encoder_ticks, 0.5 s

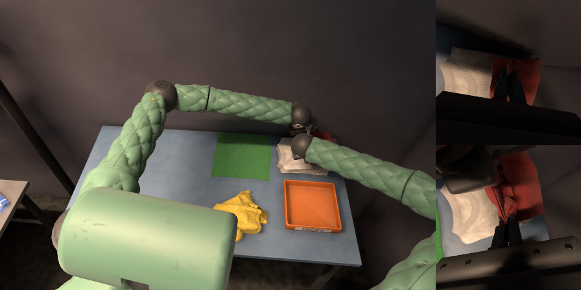R joints 93 26 -111 102 50 -70 58, 848 -16 110, 57 -7 -82, 42 -83 36, 5. L joints 83 30 -96 89 58 -60 -78, 946 45 112, 50 -12 -86, 44 -82 37, 6. Torso joints 682. Base. Camera 24 -142 1097, 52 37 -77, 57 -82 -1
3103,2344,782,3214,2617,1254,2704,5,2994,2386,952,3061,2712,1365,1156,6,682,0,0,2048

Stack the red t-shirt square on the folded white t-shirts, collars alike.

3088,2280,750,3204,2557,1179,2767,0,2948,2449,963,3110,2643,1459,1183,7,681,0,0,2048
